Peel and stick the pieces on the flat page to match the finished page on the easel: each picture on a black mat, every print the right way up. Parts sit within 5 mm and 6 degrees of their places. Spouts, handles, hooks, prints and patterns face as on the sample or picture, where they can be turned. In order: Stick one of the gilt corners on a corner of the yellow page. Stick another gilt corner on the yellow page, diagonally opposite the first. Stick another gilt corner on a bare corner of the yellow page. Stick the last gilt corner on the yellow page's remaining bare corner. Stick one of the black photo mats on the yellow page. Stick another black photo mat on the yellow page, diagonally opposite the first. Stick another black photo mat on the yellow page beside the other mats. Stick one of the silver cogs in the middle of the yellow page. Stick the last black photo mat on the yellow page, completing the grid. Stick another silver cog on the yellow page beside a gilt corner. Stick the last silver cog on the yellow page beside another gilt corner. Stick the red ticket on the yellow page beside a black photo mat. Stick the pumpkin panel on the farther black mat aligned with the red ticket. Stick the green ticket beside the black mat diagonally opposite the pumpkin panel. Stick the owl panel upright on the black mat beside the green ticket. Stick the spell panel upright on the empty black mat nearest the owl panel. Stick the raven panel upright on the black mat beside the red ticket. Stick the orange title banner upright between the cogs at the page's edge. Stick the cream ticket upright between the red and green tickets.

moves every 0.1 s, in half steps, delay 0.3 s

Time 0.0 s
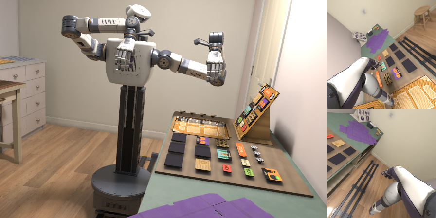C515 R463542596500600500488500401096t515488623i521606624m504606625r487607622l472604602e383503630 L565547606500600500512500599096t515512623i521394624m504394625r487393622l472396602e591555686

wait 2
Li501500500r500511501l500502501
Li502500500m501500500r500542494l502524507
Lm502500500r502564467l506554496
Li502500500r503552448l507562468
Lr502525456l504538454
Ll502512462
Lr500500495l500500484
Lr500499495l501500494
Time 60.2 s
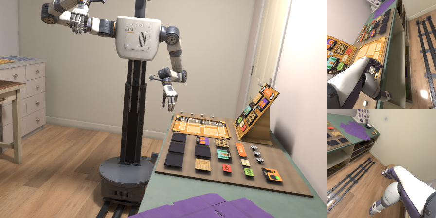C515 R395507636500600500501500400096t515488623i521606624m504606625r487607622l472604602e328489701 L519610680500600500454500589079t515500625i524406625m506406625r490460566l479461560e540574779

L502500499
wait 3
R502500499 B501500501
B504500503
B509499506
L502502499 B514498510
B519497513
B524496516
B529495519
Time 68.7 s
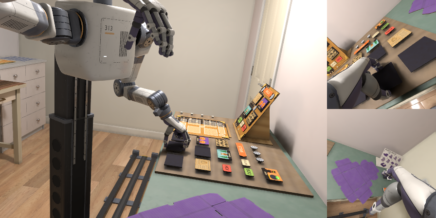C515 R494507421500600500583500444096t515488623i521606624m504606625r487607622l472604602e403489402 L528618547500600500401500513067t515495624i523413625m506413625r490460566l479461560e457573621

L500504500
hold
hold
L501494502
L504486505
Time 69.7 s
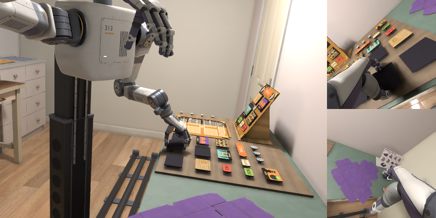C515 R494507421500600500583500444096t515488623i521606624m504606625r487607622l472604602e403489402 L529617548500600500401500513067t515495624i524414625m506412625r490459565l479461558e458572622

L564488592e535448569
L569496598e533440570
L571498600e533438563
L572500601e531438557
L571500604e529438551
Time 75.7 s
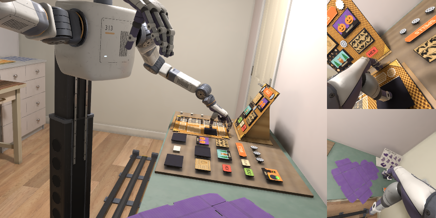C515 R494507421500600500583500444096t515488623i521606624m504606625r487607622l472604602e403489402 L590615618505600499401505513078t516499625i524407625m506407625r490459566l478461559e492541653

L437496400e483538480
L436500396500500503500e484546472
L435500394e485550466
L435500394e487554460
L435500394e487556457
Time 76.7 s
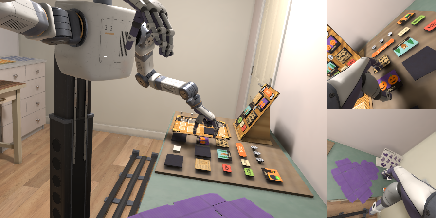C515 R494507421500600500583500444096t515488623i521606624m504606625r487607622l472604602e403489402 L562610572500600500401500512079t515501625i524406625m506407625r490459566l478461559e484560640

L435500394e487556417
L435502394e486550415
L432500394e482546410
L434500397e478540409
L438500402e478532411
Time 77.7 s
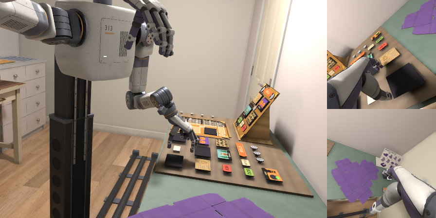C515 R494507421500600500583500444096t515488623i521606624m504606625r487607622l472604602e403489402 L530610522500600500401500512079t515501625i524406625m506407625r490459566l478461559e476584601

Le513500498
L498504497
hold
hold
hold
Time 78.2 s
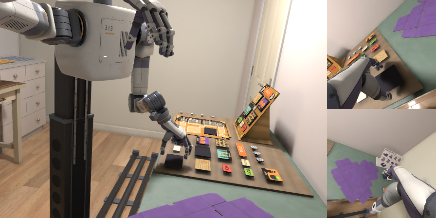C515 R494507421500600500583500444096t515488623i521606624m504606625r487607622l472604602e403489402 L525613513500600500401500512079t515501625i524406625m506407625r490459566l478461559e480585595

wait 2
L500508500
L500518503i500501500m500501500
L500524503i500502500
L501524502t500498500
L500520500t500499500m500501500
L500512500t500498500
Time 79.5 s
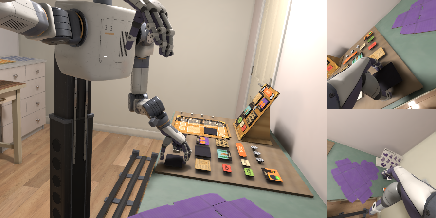C515 R494507421500600500583500444096t515488623i521606624m504606625r487607622l472604602e403489402 L525618513500600500401500512077t515499625i524408625m506408625r490459566l478461559e479585597

Lt500500501m500501501r500500499l499500500
Lt500499500i500502500m500501500r500501500l500500501
Lt500499500l501500500
L496500501l501500500
L491500502
Lr500499500
hold
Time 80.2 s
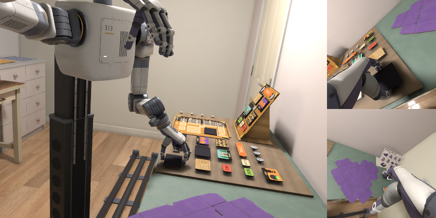C515 R494507421500600500583500444096t515488623i521606624m504606625r487607622l472604602e403489402 L525618513500600500401500513071t515496624i524411625m506411625r490460566l479461560e479585597

hold
Lt500498500i500501500m500501500
Lr500500499l500500499
L500502500
L500504500i500501500
L500504500m500501500r500500499
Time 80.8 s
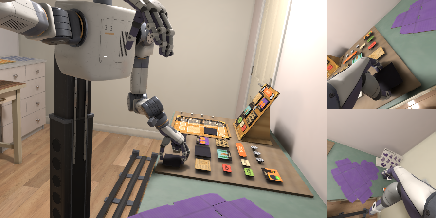C515 R494507421500600500583500444096t515488623i521606624m504606625r487607622l472604602e403489402 L524618514500600500401500513070t515496624i524411625m506411625r490460566l479461560e478585597

hold
L500502500i500501500
Lm500501500
Ll500500499
L500498500t500498500i500501500
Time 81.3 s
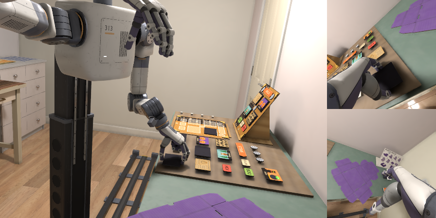C515 R494507421500600500583500444096t515488623i521606624m504606625r487607622l472604602e403489402 L524619514500600500401500513069t515495624i524412625m506411625r490460565l479461559e478585597

L500492503
L500486507m500501500
L505476519
L508468534
L514464555i500501500e512486549
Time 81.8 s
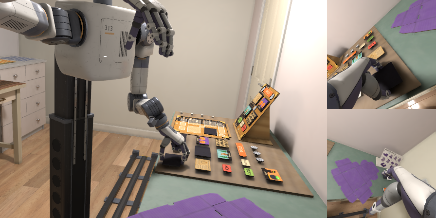C515 R494507421500600500583500444096t515488623i521606624m504606625r487607622l472604602e403489402 L524619514500600500401500513068t515494624i524412625m506412625r490460565l479461558e478585597

L520468573e515478569
L526478593e513466590
L528490609e508452610
L531496620e506436621
L532500621e506422624
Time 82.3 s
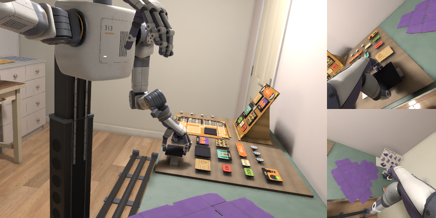C515 R494507421500600500583500444096t515488623i521606624m504606625r487607622l472604602e403489402 L526612523500600500401500513067t515494624i524412625m506412625r490460565l479461558e480582606

L532500621e506408621
L532500621e507394615
L529498618e504386605
L531500620e500378593
L529500621
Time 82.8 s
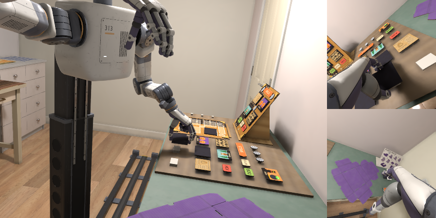C515 R494507421500600500583500444096t515488623i521606624m504606625r487607622l472604602e403489402 L534610552500600500401500513067t515494624i524412625m506412625r490460565l479461558e481566634

L531500620
L531500620e464402545
L532500621e431438522
L533500623e393484498
L531498624e384514480
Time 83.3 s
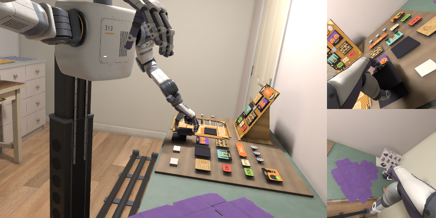C515 R494507421500600500583500444096t515488623i521606624m504606625r487607622l472604602e403489402 L541610580500600499401500513067t515494624i524412625m506412625r490460565l479461558e481537656

L530498623e408522474
L530500623e440516480
L532502621e466508488
L533502620e484504495
L532500619e500500500
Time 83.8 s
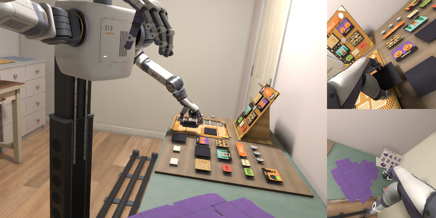C515 R494507421500600500583500444096t515488623i521606624m504606625r487607622l472604602e403489402 L548610610500600500401500513067t515494624i524412625m506412625r490460565l479461558e460531656

L529500618e510502503
L529500611e512518496
L526504601502500499500e512540486
L522512581e512558476
L515524566e513564470
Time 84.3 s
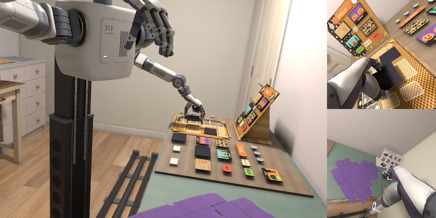C515 R494507421500600500583500444096t515488623i521606624m504606625r487607622l472604602e403489402 L556610640500600500401500513067t515494624i524412625m506412625r490460565l479461558e457532655

L511532544e514564469
L506536528e514556469
L504530512e509544476
L501522504e505530481
Le502518489
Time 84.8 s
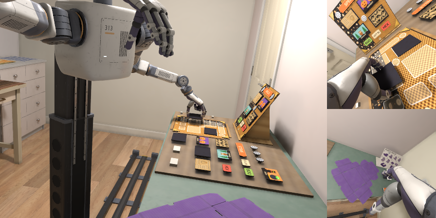C515 R494507421500600500583500444096t515488623i521606624m504606625r487607622l472604602e403489402 L561614659500600500401500512067t515494624i524412625m506412625r490460565l479461558e460544650

hold
hold
L500500497
hold
hold
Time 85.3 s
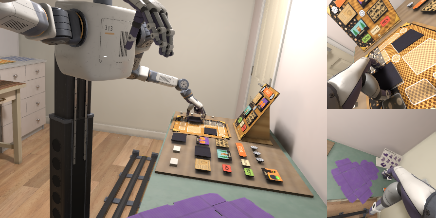C515 R494507421500600500583500444096t515488623i521606624m504606625r487607622l472604602e403489402 L562619660500600500401500513067t515494624i524412625m506412625r490460565l479461558e461551646

hold
L500502503498500501500
L500506503t500499500
hold
Lt500501500i500499500m500499500
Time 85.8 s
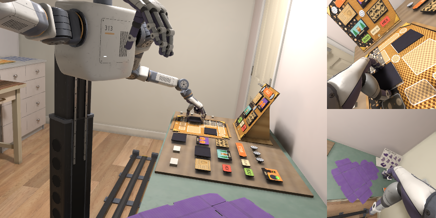C515 R494507421500600500583500444096t515488623i521606624m504606625r487607622l472604602e403489402 L562619660500600500401500512067t515494624i524412625m506412625r490460565l479461558e461551646

Lt500504500i500496500m500496500
hold
Li500497500
Lt500501500i500499500r500500501l500500501
L500494500
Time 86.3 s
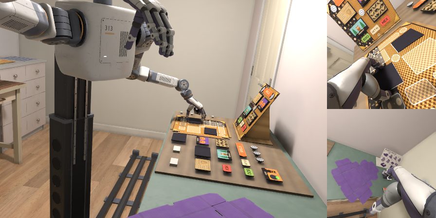C515 R494507421500600500583500444096t515488623i521606624m504606625r487607622l472604602e403489402 L562620660500600500401500512072t515496624i524410625m506410625r490460565l479461558e462551646

L502488499
L514486499500500497500
L529488498499500496500l501500501
L544494499500500493500
L549498498500500493500
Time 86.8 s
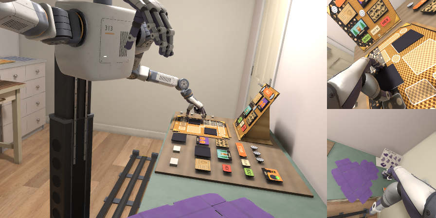C515 R494507421500600500583500444096t515488623i521606624m504606625r487607622l472604602e403489402 L562618660500600500401500512075t515498624i524408625m506408625r490460566l478461559e461551646

L546504498500500493500
L533508497
L519512498499500496500
L507512500
L500510500
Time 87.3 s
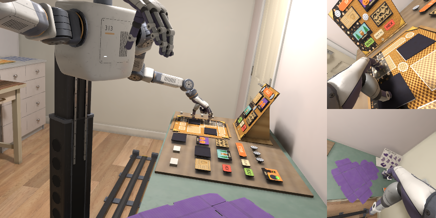C515 R494507421500600500583500444096t515488623i521606624m504606625r487607622l472604602e403489402 L572618660505600499401505512075t515498624i524408625m506408625r490460566l479461560e468553646

Lt500498500
hold
L498510501
Lt500497501
L497506500500500500500
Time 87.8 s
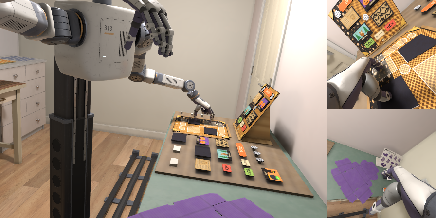C515 R494507420500600500583500444096t515488623i521606624m504606625r487607622l472604602e403489402 L574618660506600499401506513076t515499624i524408625m506408625r490460566l479461560e471554645

L496500498t500496501
L493488490501500502500t500499500i500498500m500498500
L487474477t501501500
L480464460500500503500
L469464443499500506500t500502500
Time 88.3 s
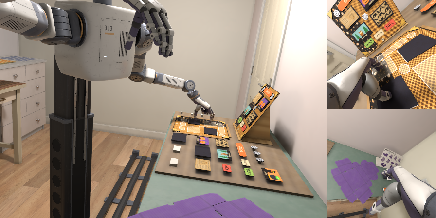C515 R494507421500600500583500444096t515488623i521606624m504606625r487607622l472604602e403489402 L573618659505600499401505513075t515497625i524408625m506408625r490460566l479461560e471554646

L463470425t500502500
L457482410501500504500
L451492399501500504500
L445498391501500504500
L444500390
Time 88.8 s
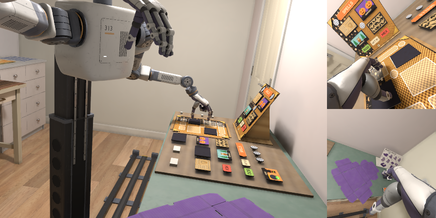C515 R494507421500600500583500444096t515488623i521606624m504606625r487607622l472604602e403489402 L567611647502600500401502512079t515500625i524406625m506406625r490460566l479461560e463551646

L443500388
L444500390
L444500390
L445500388
L445500388e464510462
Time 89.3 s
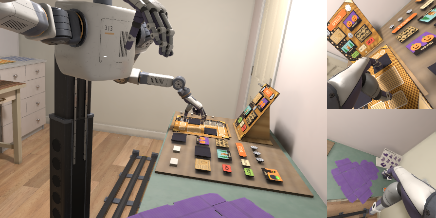C515 R494507421500600500583500444096t515488623i521606624m504606625r487607622l472604602e403489402 L554610621500600501401500512079t515501625i524406625m506406625r490460566l479461560e450556637

L446500393e476490491
L449500403498502501500e488480514
L457504420e498484514
L465510434e502492509
L477516453e504498505
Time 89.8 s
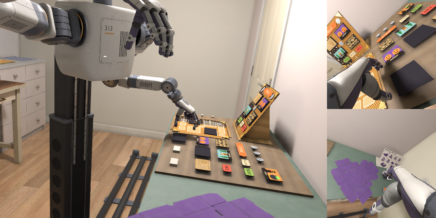C515 R494507420500600500583500444096t515488623i521606624m504606625r487607622l472604602e403489402 L540610594500600501401500512079t515501625i524406625m506406625r490460566l479461560e439560627

L485516466e505500504
L492512483e505500504
L495506494
hold
hold
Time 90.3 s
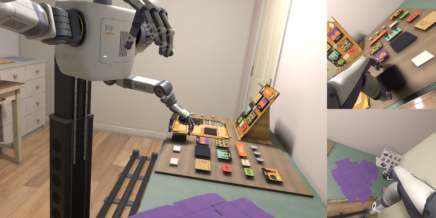C515 R494507421500600500583500444096t515488623i521606624m504606625r487607622l472604602e403489402 L534612581500600500401500513079t515501625i524406625m506406625r490460566l479461560e439559628

hold
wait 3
L501508502
L501516502i500501500
L500524500t500499500i500502500m500501500l500500499
L500524500t500498500m500502500l499500500
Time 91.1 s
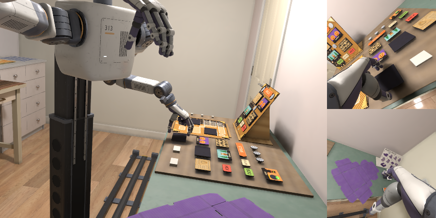C515 R494507421500600500583500444096t515488623i521606624m504606625r487607622l472604602e403489402 L533613580500600500401500513079t515501625i524406625m506406625r490460566l479461560e439558629

L500520500t500499500m500501500l500500499
L500512500t500499500m500501500l500500501
L500506500t500499500
hold
hold
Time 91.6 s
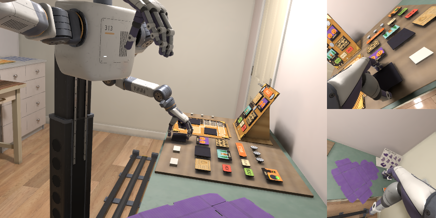C515 R494507421500600500583500444096t515488623i521606624m504606625r487607622l472604602e403489402 L533618581500600500401500513077t515499625i524408625m506408625r490460566l478461559e439559627

Lt500497500i500501500m500503500
Lt500499500i500502500m500501500l500500499
Lr500500499
hold
Ll501500499
hold
hold
hold
hold
hold
hold
Lr500500499
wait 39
L496500501e499494506
L491500502e498490511
L491500502e498490511
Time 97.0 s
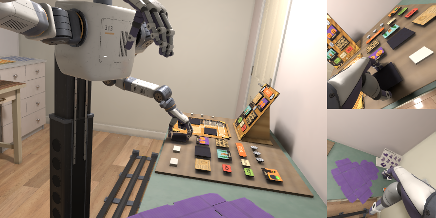C515 R494507421500600500583500444096t515488623i521606624m504606625r487607622l472604602e403489402 L533618581500600500401500513074t515497625i524409625m506408625r490460564l479461558e439560627

Li500502500m500502500e499496506
Lt500499500
Li500502500m500501500r500500502l500500501
Lr500500501
Lt500496500i500504500m500505500r500500502
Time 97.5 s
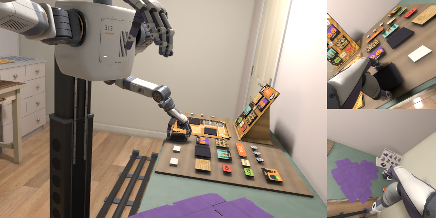C515 R494507421500600500583500444096t515488623i521606624m504606625r487607622l472604602e403489402 L532618581500600500401500513073t515497625i524410625m506409625r490460564l479461558e439558629

hold
Lt500499500i500501500
Li500501500m500499500r500500499
Ll500500499
L500502500
L500504500t500498500i500502500m500501500
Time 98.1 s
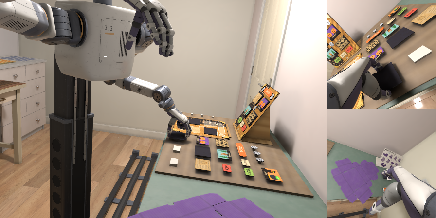C515 R494507421500600500583500444096t515488623i521606624m504606625r487607622l472604602e403489402 L532618581500600500401500513067t515495625i524413625m506413625r490460566l479461559e439558629

L499506498
hold
Lr500499499
hold
hold
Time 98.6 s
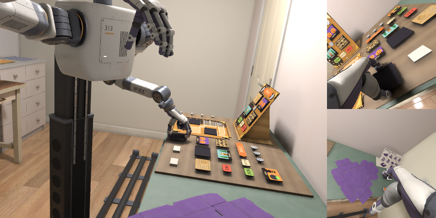C515 R494507421500600500583500444096t515488623i521606624m504606625r487607622l472604602e403489402 L532619581500600500401500513067t515495625i524414625m506413625r490460565l479461558e439558629

L502492503
L505484506
L512474519
L520468530
L533466550
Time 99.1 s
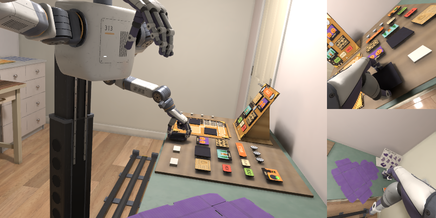C515 R494507421500600500583500444096t515488623i521606624m504606625r487607622l472604602e403489402 L532618581500600500401500513067t515495624i524414625m506413625r490459564l479461558e439558629

L545470566e545464559
L558480584e552454566
L567488595e553454560
L571496600e542474536
L570498602e530502510
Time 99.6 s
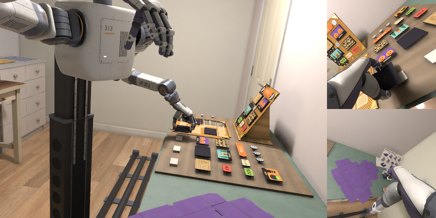C515 R494507421500600500583500444096t515488623i521606624m504606625r487607622l472604602e403489402 L540611592500600500401500513067t515495624i524414625m506413625r490459564l479461558e445553638

L570498602502498499500e526518498
L570500605e538510507
L571500604e547508509
L571500604e555498516
L571500604500500500500e561486521
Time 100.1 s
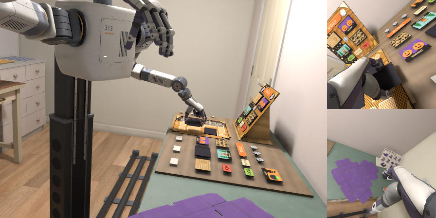C515 R494507421500600500583500444096t515488623i521606624m504606625r487607622l472604602e403489402 L556610616500600500401500513067t515495624i524414625m506413625r490459564l479461558e454549646

L570500602
L567500598
L560504590
L551514577
L542522559
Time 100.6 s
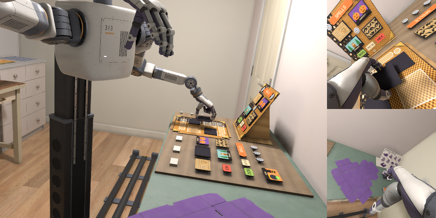C515 R494507421500600500583500444096t515488623i521606624m504606625r487607622l472604602e403489402 L574610641499600500401499513067t515495624i524414625m506413625r490459564l479461558e468546650

L529532541
L517534525
L507530512
L502522503
L500512500
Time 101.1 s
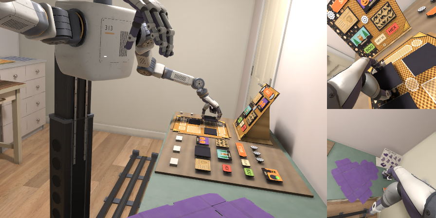C515 R494507421500600500583500444096t515488623i521606624m504606625r487607622l472604602e403489402 L584615656499600500401499513067t515495624i524414625m506413625r490459564l479461558e482545652

hold
hold
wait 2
L497504500500498500500
L497506500499496498500i500501500
Lt500499500
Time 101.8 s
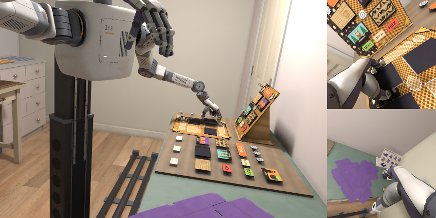C515 R494507421500600500583500444096t515488623i521606624m504606625r487607622l472604602e403489402 L585619657499600500401499513067t515495624i524414625m506413625r490459564l479461558e484547650

Lt500501500i500499500m500499500
Lt500504500i500496500m500496500
hold
hold
Lt500499500i500497500r500500501
